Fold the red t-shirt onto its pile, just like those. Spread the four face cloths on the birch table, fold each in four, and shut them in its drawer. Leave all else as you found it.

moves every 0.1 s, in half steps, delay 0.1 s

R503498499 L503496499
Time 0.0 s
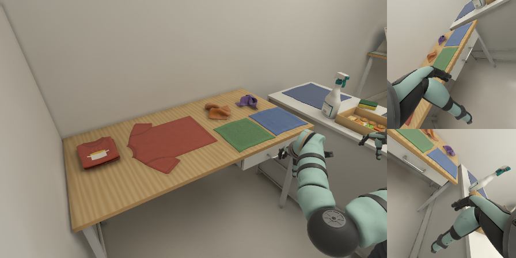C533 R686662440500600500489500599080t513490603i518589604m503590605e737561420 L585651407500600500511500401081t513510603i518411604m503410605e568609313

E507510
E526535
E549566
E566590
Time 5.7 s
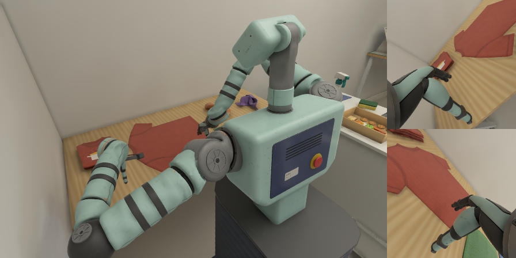C533 R507662473500600500451500587080t513490603i518589604m503590605e562561474 L426651403500600500549500413081t513510603i518411604m503410605e447609309

hold
hold
hold
hold
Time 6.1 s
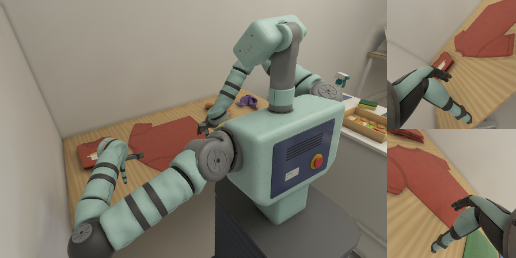C533 R507662472500600500451500587080t513490603i518589604m503590605e561561474 L426650403500600500549500413081t513510603i518411604m503410605e447609309

hold
hold
hold
hold
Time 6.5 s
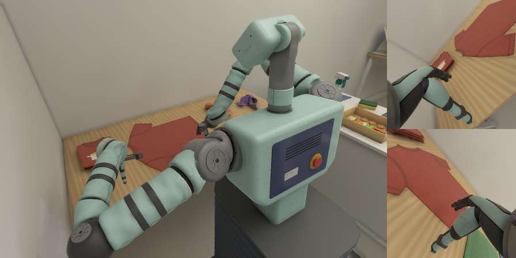C533 R506662472500600500451500587080t513490603i518589604m503590605e561561474 L426651403500600500549500413081t513510603i518411604m503410605e447609309

hold
hold
hold
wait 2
R503498497496502502500
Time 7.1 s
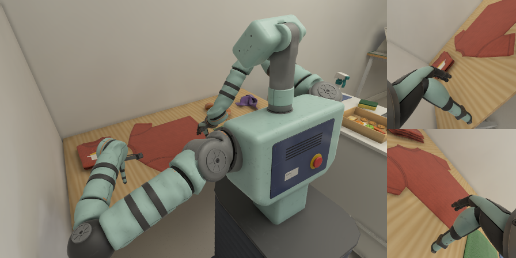C533 R506662472500600500451500587080t513490603i518589604m503590605e561561474 L426651403500600500549500413081t513510603i518411604m503410605e447609309

R502502489489508504500
R503506476478516507500e503508505
R500508463465526509500e506508508
R497508452453536512500e517516520
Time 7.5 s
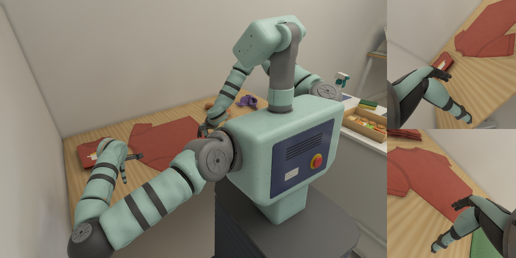C533 R506664468496599487459510591080t513490603i518589604m503590605e562562475 L426651403500600500549500413081t513510603i518411604m503410605e447609309

R490504441440544517500e524522527
R483494435430554519500e527530529
R473480431419566520500e532530530
R463462433408576520500e536534532
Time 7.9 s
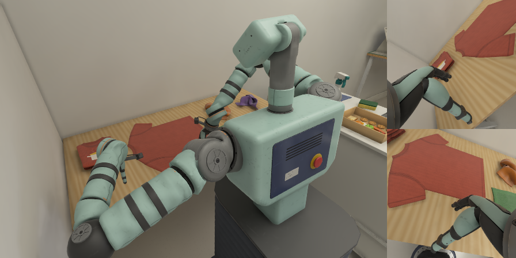C533 R502663453472581449490551586080t513490603i518589604m503590605e566567480 L426651403500600500549500413081t513510603i518411604m503410605e447609309

R454442444399584521500e545536534
R445420465389592520500e552542535
R437402496379600519500e556546533
R438388534371604517500e559550530
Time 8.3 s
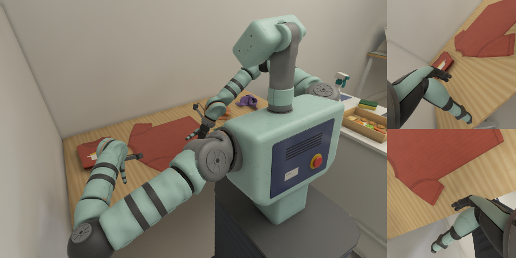C533 R488647443422525442517597518080t513490603i518589604m503590605e575574487 L426651403500600500549500413081t513510603i518411604m503410605e447609309

R448384577364606516500
R464392614361606516500
R482410633358600517500
R499432632361592516500
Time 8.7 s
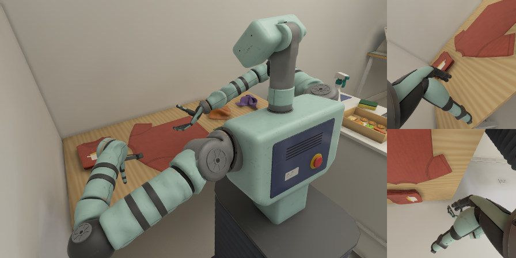C533 R477623465402490517480561423080t513490603i518589604m503590605e588584492 L426651403500600500549500413081t513510603i518411604m503410605e447609309

R508450616367584519500
R509464593371578523500e514544502
R512478574378576527500e498548499
R518496558387574523500e490552496
